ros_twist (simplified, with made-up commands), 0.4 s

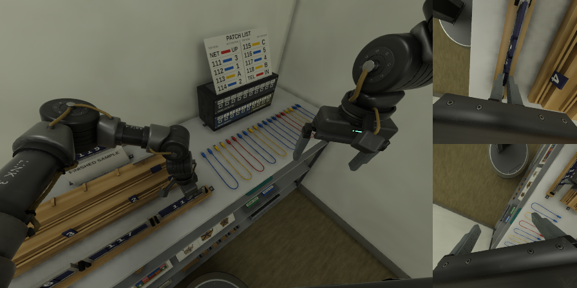R 349 -264 405, 0 0 -100, 30 95 0, 110. L 453 87 75, 0 0 -100, 86 52 0, 10. Camera 130 -5 707, 68 -4 -73, -6 -100 0

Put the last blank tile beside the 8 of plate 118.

right_twist: {linear: {x: 0.000, y: 0.000, z: 0.000}, angular: {x: 0.00, y: 0.00, z: 0.00}}
right_gripper: {position: 0.110}
left_twist: {linear: {x: 0.001, y: 0.000, z: 0.010}, angular: {x: 0.00, y: 0.00, z: 0.00}}
left_gripper: {position: 0.022}
